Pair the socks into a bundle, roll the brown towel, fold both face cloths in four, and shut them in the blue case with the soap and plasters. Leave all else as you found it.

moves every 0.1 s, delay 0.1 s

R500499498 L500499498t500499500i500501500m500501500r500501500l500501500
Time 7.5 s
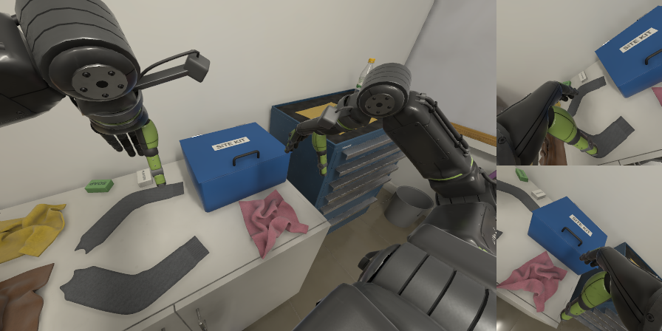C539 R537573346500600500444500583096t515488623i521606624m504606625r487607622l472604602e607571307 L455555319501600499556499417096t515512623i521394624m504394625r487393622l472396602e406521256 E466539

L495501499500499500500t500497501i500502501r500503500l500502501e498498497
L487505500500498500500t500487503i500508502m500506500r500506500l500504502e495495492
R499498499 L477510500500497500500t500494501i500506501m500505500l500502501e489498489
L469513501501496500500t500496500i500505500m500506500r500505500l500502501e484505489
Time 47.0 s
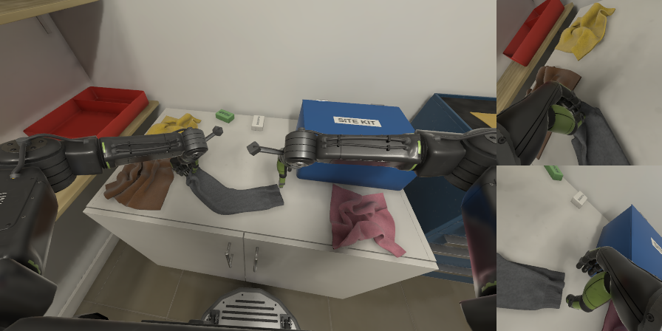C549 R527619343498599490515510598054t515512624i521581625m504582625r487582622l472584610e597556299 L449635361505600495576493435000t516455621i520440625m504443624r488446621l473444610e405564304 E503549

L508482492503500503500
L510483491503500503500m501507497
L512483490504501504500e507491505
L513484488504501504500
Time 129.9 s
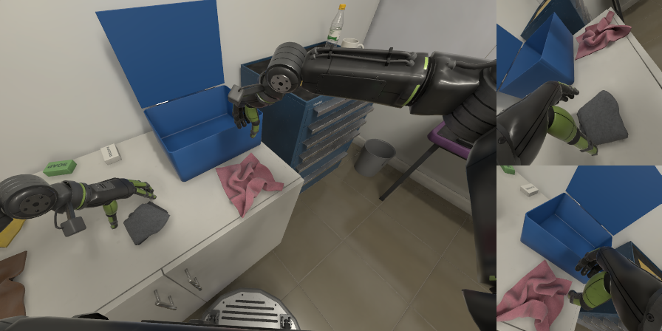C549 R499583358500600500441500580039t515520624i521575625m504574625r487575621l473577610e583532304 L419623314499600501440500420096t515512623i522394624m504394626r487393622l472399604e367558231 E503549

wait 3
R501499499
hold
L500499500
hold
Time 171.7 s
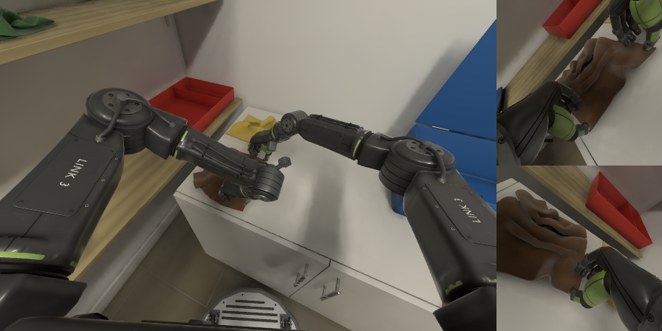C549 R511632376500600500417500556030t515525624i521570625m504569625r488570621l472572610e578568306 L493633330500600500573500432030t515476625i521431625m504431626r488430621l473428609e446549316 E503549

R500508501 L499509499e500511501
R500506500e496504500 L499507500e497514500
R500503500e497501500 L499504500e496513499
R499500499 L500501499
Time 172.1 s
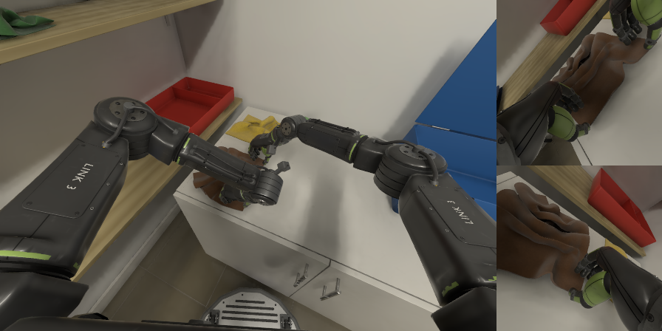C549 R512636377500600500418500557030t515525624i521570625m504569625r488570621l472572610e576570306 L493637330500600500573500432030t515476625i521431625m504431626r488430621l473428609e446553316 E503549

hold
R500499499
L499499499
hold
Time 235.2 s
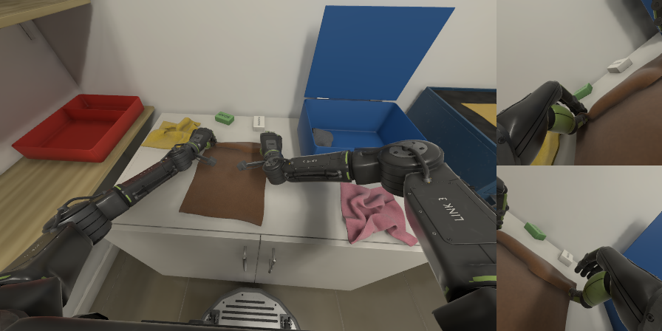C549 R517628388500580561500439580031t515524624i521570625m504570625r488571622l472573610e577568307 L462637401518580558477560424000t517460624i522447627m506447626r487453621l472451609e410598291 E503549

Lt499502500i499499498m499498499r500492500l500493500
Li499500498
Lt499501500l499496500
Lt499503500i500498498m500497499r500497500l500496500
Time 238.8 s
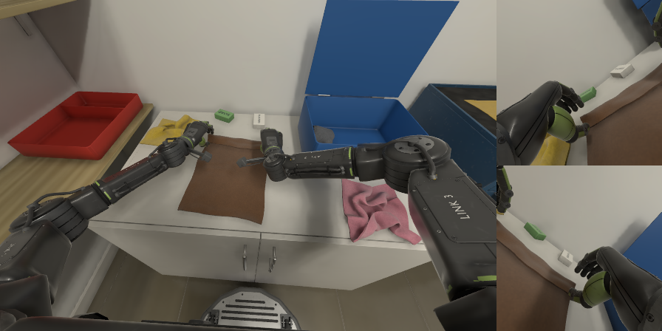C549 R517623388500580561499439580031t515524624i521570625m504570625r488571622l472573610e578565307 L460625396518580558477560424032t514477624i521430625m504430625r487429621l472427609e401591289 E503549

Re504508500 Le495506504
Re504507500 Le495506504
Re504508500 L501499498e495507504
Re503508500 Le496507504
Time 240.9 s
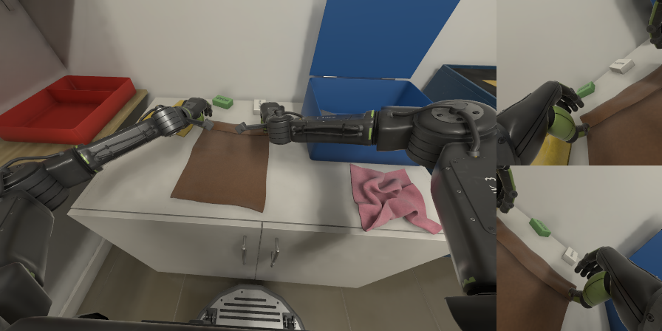C549 R516603392499589546496454589031t515524624i521570625m504570625r488571622l472573610e579548308 L462604397511588546481547414032t514477624i521430625m504430625r487429621l472427609e399572298 E503549

R500495511486499500500 L504496505486498504500
R500496510486499499500 L504497505486498503500
R500499509486500499500 L503499506486499503500
R500501509486500499500 L502501507487500503500e523485515
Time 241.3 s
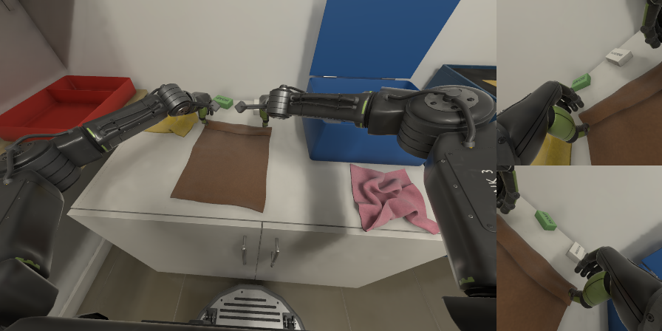C549 R515602396499596527495473596031t515524624i521570625m504570625r488571622l472573610e573543309 L463603399505596526483527405032t514477624i521430625m504430625r487429621l472427609e406565305 E503549

R500503509487500499500 L502502507487500503500e526489514
R500504508488500499500 L502503507488500503500e528493513
R500505506489501499500 L503505506489500502500
R501505503492501499500 L502504505492500502500
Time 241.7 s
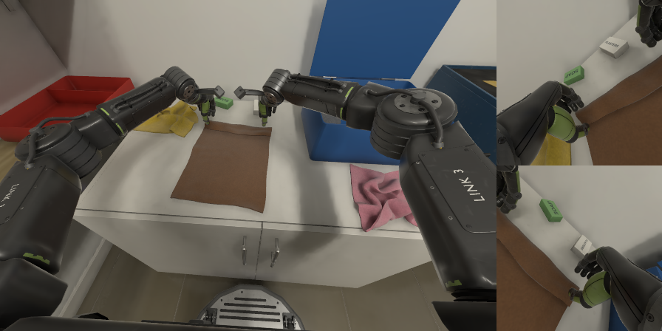C549 R515603399499600507494493600031t515524624i521570625m504570625r488571622l472573610e563546310 L463605402501600507482507402032t514477624i521430625m504430625r487429621l472427609e417561310 E503549

R501503501495500499500 L502502503494500501500
R501501500 L501501500
R501499499499500500500
hold
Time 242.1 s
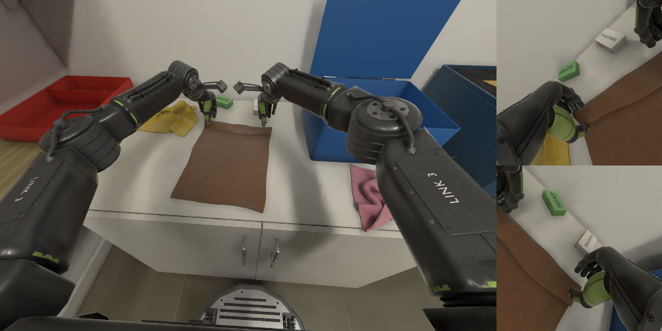C549 R514606400500600497494503600031t515524624i521570625m504570625r488571622l472573610e555550311 L464607403499600497482497402032t514477624i521430625m504430625r487429621l472427609e424560313 E503549

hold
R500499498
hold
R501500498 L500500500
R501503499500501500500 L501503502500501500500
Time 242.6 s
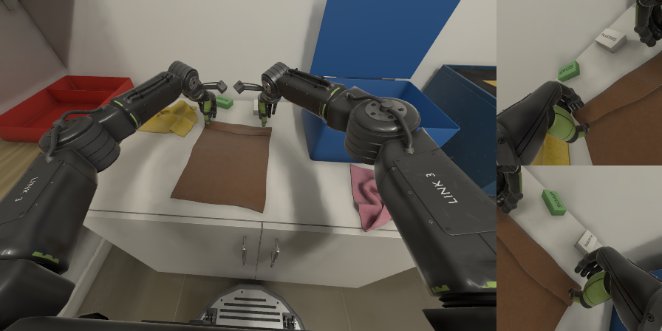C549 R514605400500600497494503600031t515524624i521570625m504570625r488571622l472573610e555550311 L464607403499600497482497402032t514477624i521430625m504430625r487429621l472427609e424560313 E503549

R501507499500503500500 L502507504500503500500
R500510499501504500500 L502510506500504500500
R501512499501504500500 L501511507500504500500
R501512499500504500500 L502511507500504500500
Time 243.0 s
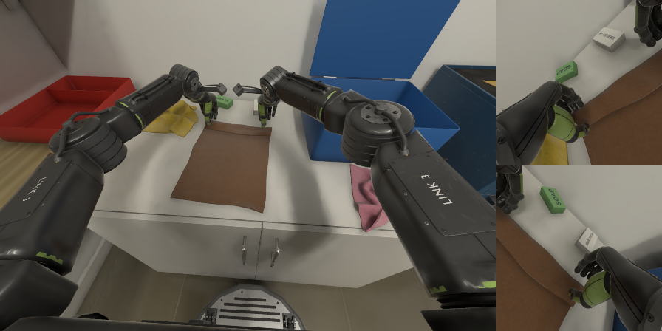C549 R514608401500600497498503600031t515524624i521570625m504570625r488571622l472573610e553551311 L464610406499600497479497402032t514477624i521430625m504430625r487429621l472427609e428561314 E503549

R501509499500504500500 L501509505501504500500
R500506499500503500500 L501506503501503500500
R500503499e494509498 L501503501
L501501499
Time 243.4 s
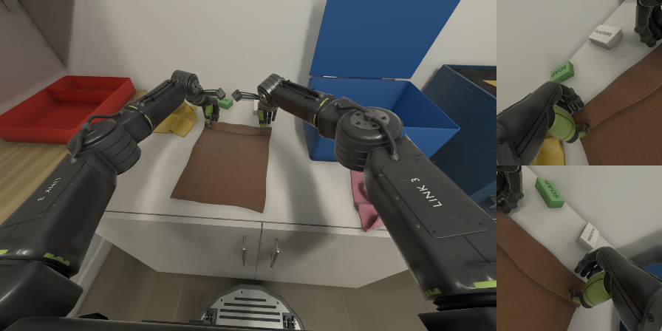C549 R514613401500600497503503600031t515524624i521570625m504570625r488571622l472573610e551554311 L464615409499600497473497404032t514477624i521430625m504430625r487429621l472427609e433563315 E503549

hold
hold
hold
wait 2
R501498497
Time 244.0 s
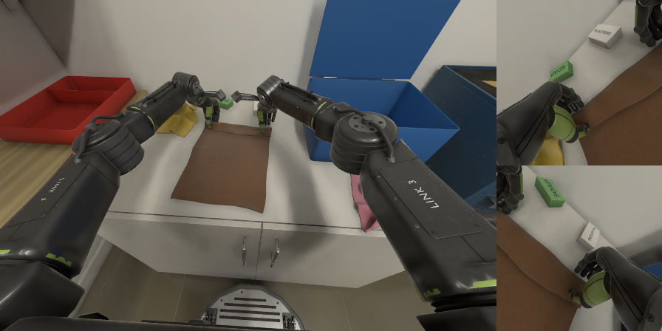C549 R514614401500600497504503600031t515524624i521570625m504570625r488571622l472573610e550556311 L464616409499600498473497404032t514477624i521430625m504430625r487429621l472427609e434563315 E503549

hold
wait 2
R501499498
R501500498 L501500498
R501502498 L501501498
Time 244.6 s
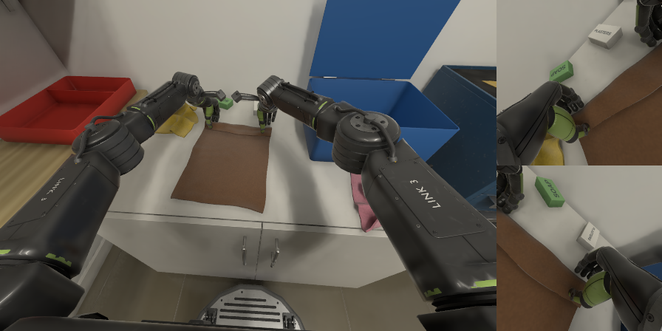C549 R514614401500600497504503600031t515524624i521570625m504570625r488571622l472573610e551556311 L464616409499600498473497404032t514477624i521430625m504430625r487429621l472427609e434563315 E503549

R501502498 L501502498
R501502498 L500502498
R501502498 L500502498
R500502498 L501502498t501500500
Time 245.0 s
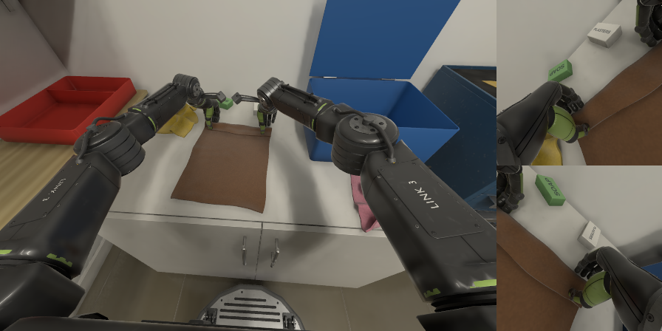C549 R514615401500600497504503600031t515524624i521570625m504570625r488571622l472573610e551557311 L464617409499600498473497404032t514477624i521430625m504430625r487429621l472427609e434564315 E503549

R500502498 L501502498
R501502498t500499500 L500502498
R501503498 L501502498
R501503498t500501500r500496500l500496500 L501503498r500504500l500505500
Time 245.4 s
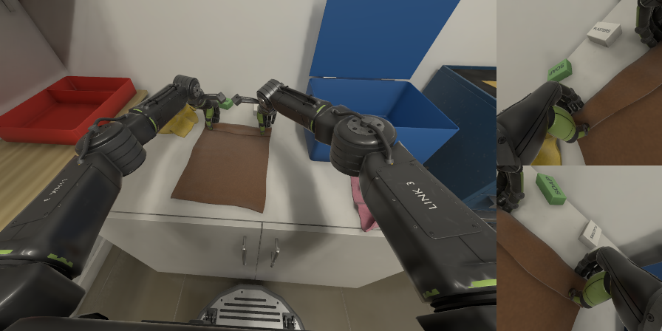C549 R514616401500600497504503600031t515524624i521570625m504570625r488571622l472573610e550557311 L464618409499600498473498404031t515476624i521430625m504430625r487429621l472427609e435564315 E503549

Rt500507499i500497500m500499500r500495500l500495500 Lt501494499i500503499m500502499r500506500l500506500
R501503498t501513497i500493498m500497499 Lt502488498i500506499m500504499
Rt501517496i500491498m500496499 Lt502484496i500508498m500505499
R501503499t501512497m500496499r500498500l500498500 Lr500502500l500502500
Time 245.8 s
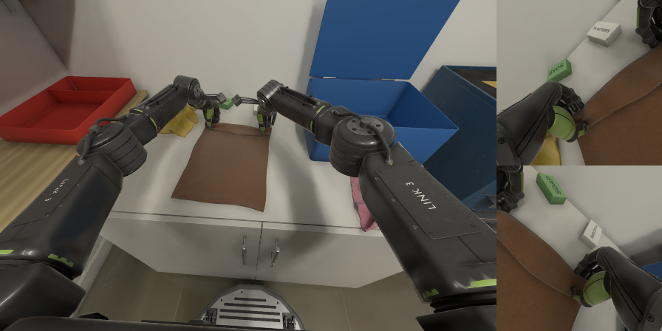C549 R514617401500600497504503600021t515531623i521566624m504568624r488566622l472568610e550558311 L464618409499600498473497404022t515470623i521434624m504432625r487435621l472433609e435564315 E503549

Rt501505499i500498500m500498500r500498500l500498500 Lt501494499i500503500r500503500l500503500
Rt500500501r500497500l500497500 L500502498t500501501i500500501
R500503498t500497502i500501501 L500502498t499504502i500499501r500502500l500502500
Rt499496502r500498500l500498500 L500503498m500501501r500502500l500502500
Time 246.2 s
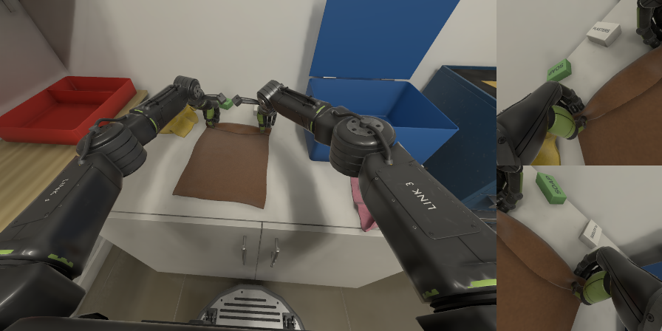C549 R514617401500600497504503600014t516536622i521564624m504566624r488563622l472565610e550558311 L464618409499600498473498404012t516463622i521437624m504435624r487437621l472436609e435565315 E503549

Rm500499501r500498500l500498500 Lt499505502
Rt499496501 Lt500505502
Rt499495501r500501500l500500499 Lt500506502i500499501r500499500l500499500
Ri500501500m501500500r500501500 L499504498i500498501
Rt499492502i500500501m500498500r500503500l500504500 Lt499507502i500500501r500496500l500496500
Rt499495502i500498501m500496500r500501500l500501500 Lr500501500l501500500
Rt500502500i500497499m500498499r500498500l500498500 L499503498t500499500i500504499m500502499r500504500l501503500
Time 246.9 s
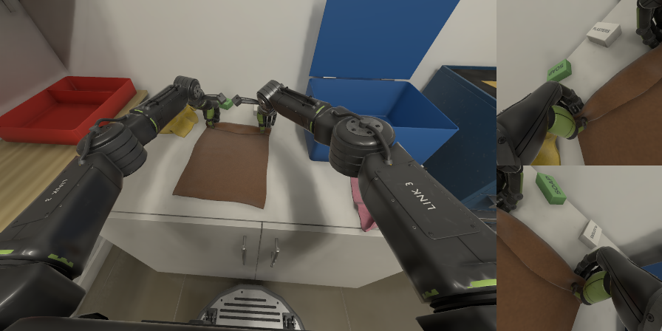C549 R514617401500600498504502600016t515535623i521565625m504566625r488563622l472565609e550558311 L464618409499600498473498404015t516465623i521435626m504435625r487437621l472435609e435565315 E503549

Rt501513496i500492497m500496498r500496500l500496500 Lt501492498i500507498m500504499l500505500
Rt501515495i500491497m500495498r500496500l500496500 Lt501489497i500508498m500505499
Rt502515495i499492498 Lt501487496i499507498
R501503499t502519492i499489496m500494498 L500503499t501483493i499510496m501505498r500501500l500501500
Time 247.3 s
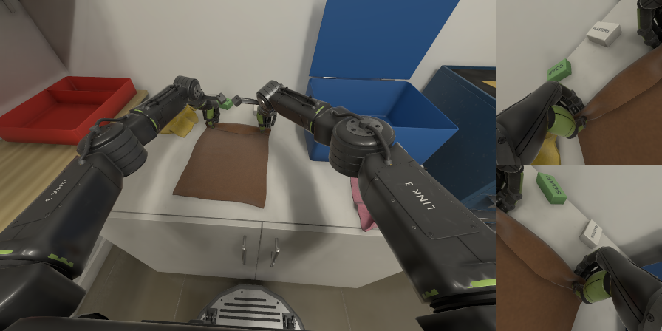C549 R514617401500600497504503600008t516539622i521561624m504563624r488560622l472562609e550558311 L464618409499600498473498404008t516462622i521439625m504438625r487441622l472439609e435565315 E503549

Rt503522490i499487495m500493497r500499500 Lt502480492i499513496m501507498r500502500l500501500
Rt503524488i500486494m501492497 Lt502479490i500514495m501507497
Rt503524488r500499500l500499500 Lt503476489i499516494m500508497l500501500
R501504499t503524488i499485494m501492497r500499500 Lt503475487i499517493m500509496r500502500l500502500
L500504498t503475487
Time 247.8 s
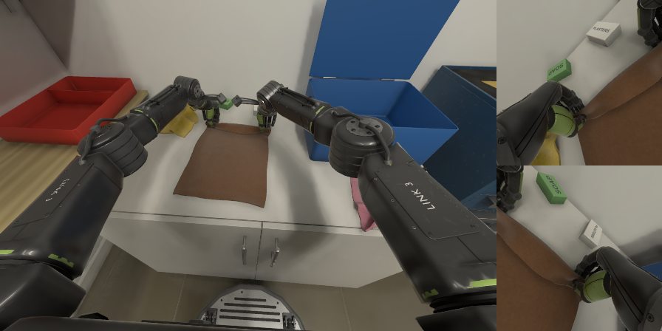C549 R514617401500600497504503600004t516542621i521560624m505561624r488559622l472560609e550558311 L464618409499600498473498404005t516459622i521440625m504439625r487443622l472441609e435565315 E503549

R501503498t503524488m500491497r500499500l500499500 Lt503474487
L500503499i499518493
Rt503524488i500484494r500499500 Lm501510496r500501500
Ll500501500
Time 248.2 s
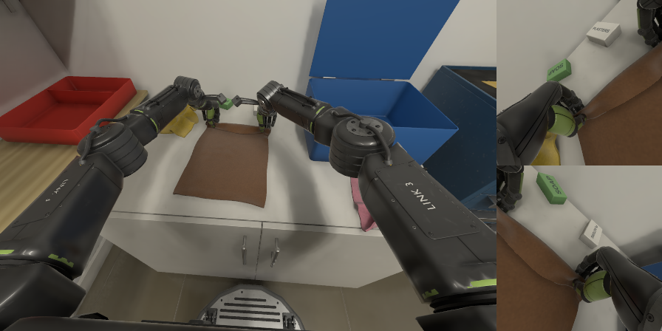C549 R514617401500600498504502600004t516542621i520561624m504561625r488558622l473559609e550558311 L464618409499600498473498404004t516459622i520439625m504439625r487444622l472442609e435565315 E503549

Ri500483494r500499500
R501504499t503524488l500499500 Li500519493r500501500
hold
Rt503525488m500490497r500498499 Lt503474487
Rt503525487
R501504498
Ri499482493m501490496r500499500l500499500 Lm500510496r500501500
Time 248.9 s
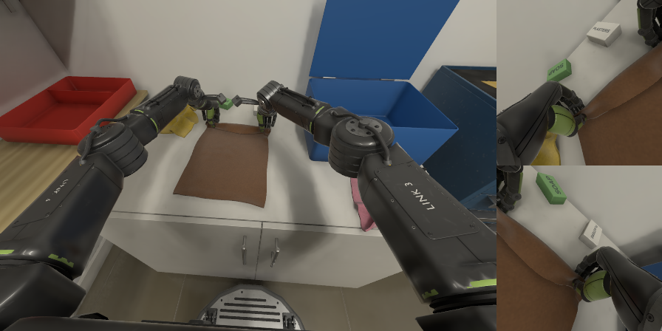C549 R514617402500600498504502600003t516542622i521561625m504561625r487556621l473558609e550558311 L464618410499600498473498404004t517459622i522440625m504440625r487445622l472443609e436565315 E503549

Rt503525487
Ll501501500
R501501498500500500500 L500501498t503473486
R502498497501500500500 L499498497501500500500
R502494497503500500500 L499494497503500500500
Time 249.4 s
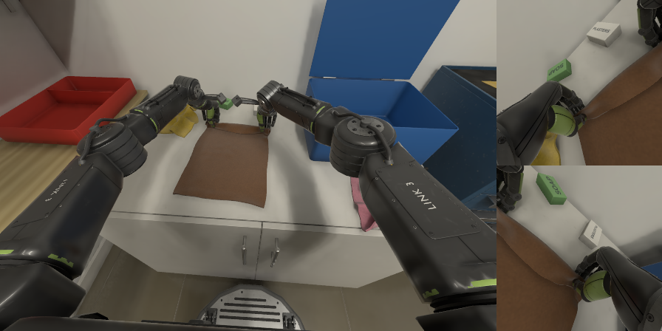C549 R514617401500600498504502600003t516542622i520561625m504561625r487556622l473557609e550558311 L464618409499600498473498404004t517459622i522440625m504440625r487445622l473444609e435565315 E503549

R502488496505500500500 L499489495505500499500i498520492m501510496
R502484494507500500500r500499500 L498485493507500498500r500501499
R501484492509499500500t503525487 L497484492508500498500
R501485490510499500500 L496485491509499497500m500510496
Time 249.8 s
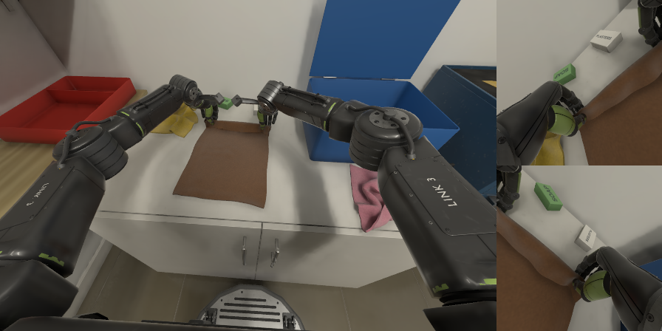C549 R514612400500600507503493600003t516543621i520561625m504561625r487556622l473557609e558554311 L464614407501600506473506404003t516458622i519439626m504441625r487446622l473444609e426565313 E503549

R502488489511500500500t503525487i500481493 L496487490511499497500
R502491488511500500500 L496491489512500497500
R502495488511500500500m500489495 L496494489511500497500r500501500
R501497489510501500500r500499500l500499500e510496498 L497496490510500497500l500501500
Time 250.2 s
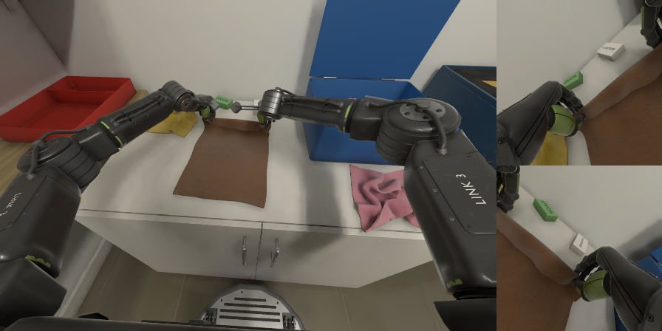C549 R514608396501597523502477597003t517544621i522561625m504561626r487555622l473557609e568549310 L463609404506597522473523406003t516457622i519438626m503440625r487446621l473444609e413567308 E503549

R501498490509501500500t502525487 L497497491509499497500
R502499493507500500500i498480492 L497499493507499498500
R502499495505500500500 L498499495505500499500
R503500497503500500500 L498498498503500499500m501511495
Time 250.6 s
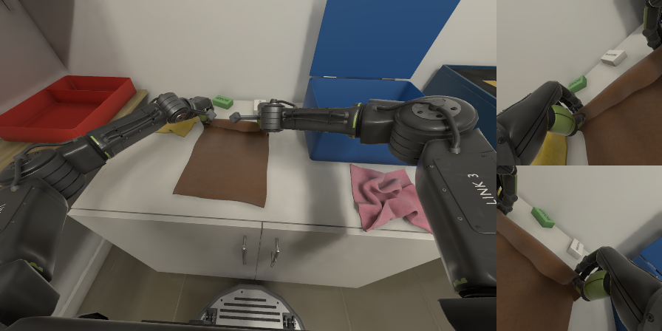C549 R514607393501594535503465594002t517544621i521562626m503561626r487554622l473556609e573548309 L463608401509594533474535410003t516457621i519438626m503440626r487446622l473445609e405571303 E503549

hold
R503499500 L499499500
hold
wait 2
R502500497502501500500 L498499497502499500500
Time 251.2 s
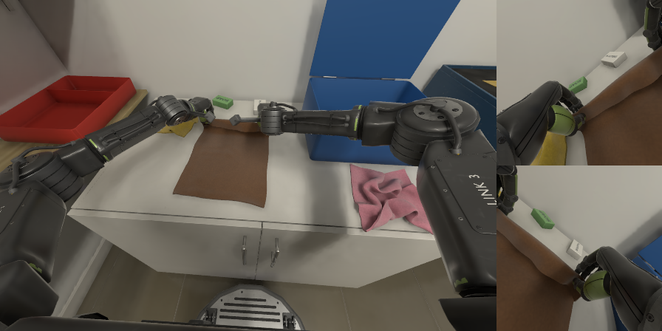C549 R514607393500593537502463593002t517544621i521562626m503561626r487554622l473556609e574549309 L463608401510593535475536410003t516457621i519438626m504440626r487446622l473445609e404571302 E503549

R502500495504501500500 L498500495505499500500
R501502492506501499500 L498501493507499499500
R501503490508500499500 L498502491508500498500
R500505489509500500500 L498504490508500498500i501522491e491513488
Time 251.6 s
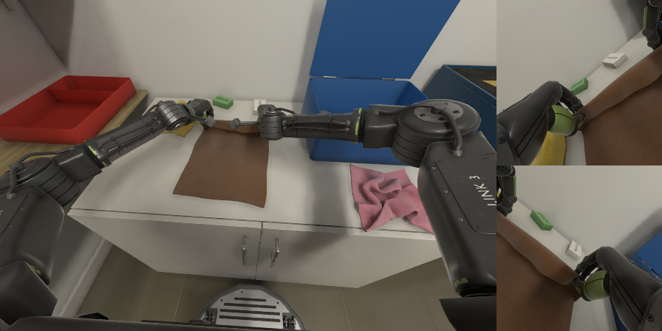C549 R514607391501591542503458591002t516545621i521562626m503561626r487554622l473556609e575550309 L463609399511591540475542413003t516457621i519438626m504440626r487446622l473445609e402574300 E503549

R500506489509501500500 L498506490509499498500e492515488
R500509490509501500500m501488495e500511500 L498508490509499497500t503475487e495510493
R499510490508500500500 L498510490508500497500e496521486
R499509491507499500500 L499508492507500498500
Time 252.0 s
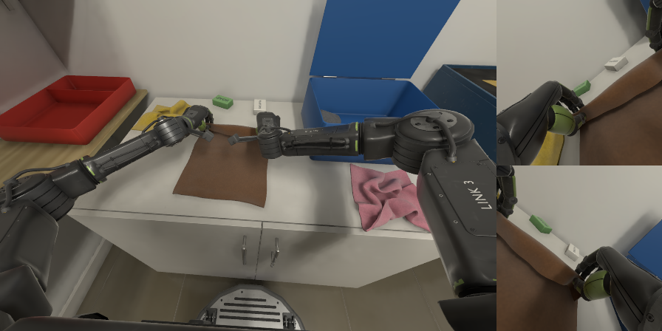C549 R513610388502585553503447584002t516545621i521562626m503561626r487554622l473556609e576554309 L462611395514585551477553418002t517456621i522438626m504440626r487446622l473445609e398579294 E503549

R500509493507500500500 L500509494506500499500
R501507496505500500500 L500506496505500499500
R500505497503500500500 L500505497504500499500
R501501498502500500500
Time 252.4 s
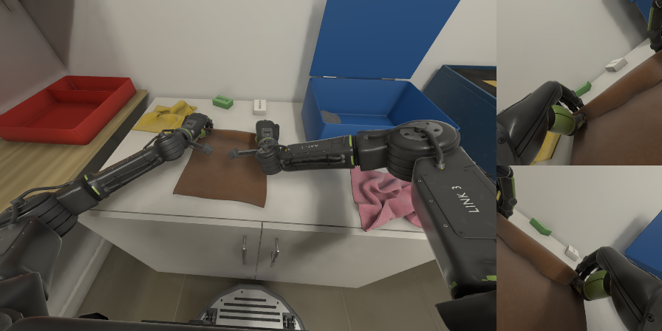C549 R513614385501579561502439579002t516545621i521563626m503562626r487555622l473556609e576559308 L462615393516579559478561424002t517456621i522438626m504440626r487446622l473445609e398588289 E503549

Ri499478492
R501500499
R501500499r500499500
Ri500478491l500499500 L500499499
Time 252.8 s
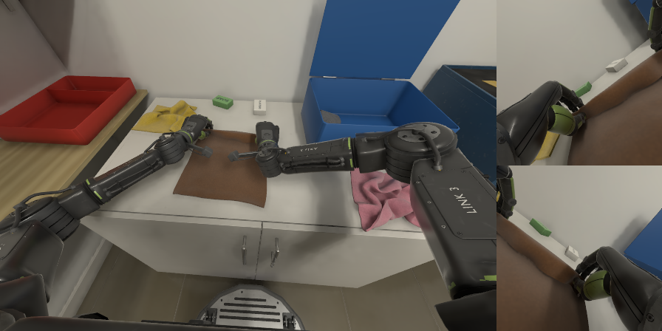C549 R513614385502578562502438578002t516545621i520563626m503561626r487555622l473556609e576560308 L462616393516578560479562425002t517456621i522438626m504440626r487446622l473445609e398590288 E503549

Rt503524487
Rt502522489i499479492m501488495 Lt502477489i498521492m501511495
Rt501519491i499481493m501489496 Lt501481492i498519493m501510496
Rt501517493i499482494m501490496 Lt501483492i499519493
Rt501511495i499485495m501491496r500501500l500501500 Lt501488496i500516495m500508497r500499500l500499500
Rt499498501i499493498m500496498r500505500l499506500 Lt499502501i500508498m500503498r500495500l499494500
Rt498488503i500498499m500499499r500508500l500507500 Lt498511503i500502499m500500499r500493500l499492500
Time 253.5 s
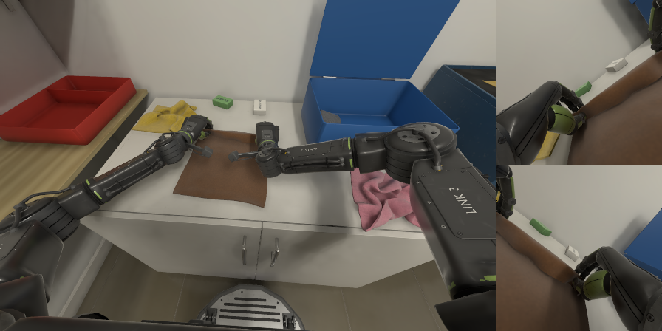C549 R513614385502578562502438578003t517544622i521563627m504562626r487554622l473556609e576560308 L462616393516578560479562425003t517456622i521437627m504439627r487445622l473444609e398590288 E503549

Rt498488503i500499499m500500499l500507500 Lt498512502r501494500l500494500
Rt497490502i500499499 L501499499t498510502i500501499m500499499l500496500
Rt498492501 Lt498506501i500501499
Lt499504500r500499500l500499500
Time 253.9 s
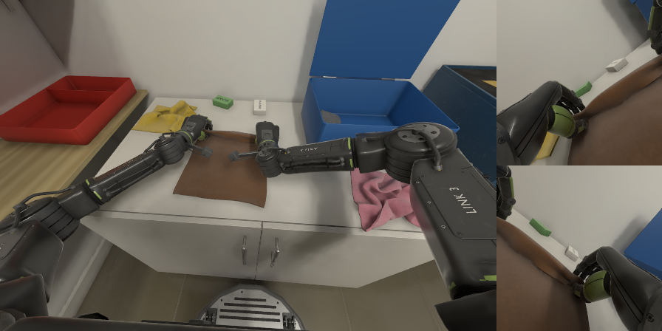C549 R513614385502578563502437578012t516534624i521562625m504562626r487562622l473564609e576560308 L461616393516578560479562425015t515468625i521439625m504438625r488439622l472436609e398590288 E503549

Rt498489500i500503499m500503499r500503500l500503500 Lt499506500i500496500m500497500r500496500l500496500
R501499498t498489501m500503500 L501498499t499507500
R501498498t498487501i500505500m500505500r500505500l500505500 L501497498t500509500i500495500m500495500r500495500l500495500
R501497497t498488501 L500496497t500508500i500497500m500497500
R500496496t499487501i500504501m500504500r500504500l500504500 L500495496t500508500i500496500m500496500r500496500l500496500
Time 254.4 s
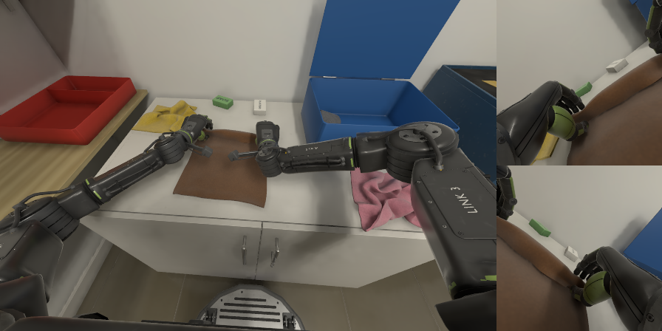C549 R513613385502578563502437578021t515529624i521565625m504565625r487565622l473568609e576559308 L462615393516578560479562425023t514473624i521435625m504435625r488434622l472432609e398590288 E503549

R500493493t499488500 L499492494t500507500
R501490490t500490500i500503500m500503500r500503500l500503500 L498488492t500506500i500497500m500497500r500498500l500497500
R501488489e502492500 L498486489t500501500
R500487489e502490500 L498486489t500497500r500499500
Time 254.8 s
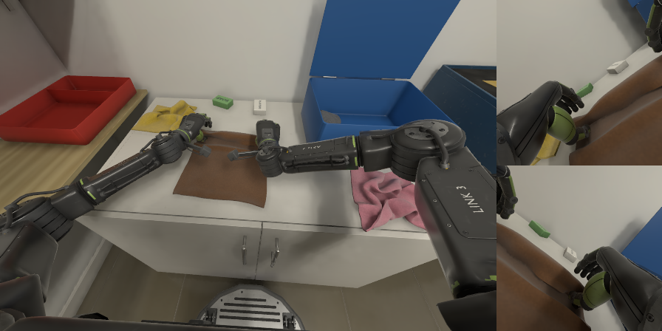C549 R513611382502578562502438578036t514518624i521569626m504569625r487570622l473572609e578558308 L461612390516578560479562425035t515481624i521431625m504431625r488430622l472428609e396588287 E503549

R500488490t501504500 L498489490t500496500
R501492493t501508500 L499492493t500497500
R501494496 L500494496
Lt500499500
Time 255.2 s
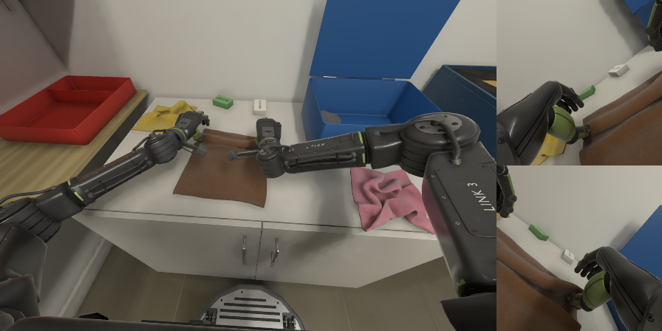C549 R513606379502578563502437578037t514519624i521570625m504570625r487571622l473573609e579554308 L460608387516578560479562425033t515478624i521430625m504430625r488429622l472427609e393586286 E503549

R500499499t500502500
hold
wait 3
R501499500
L501499499
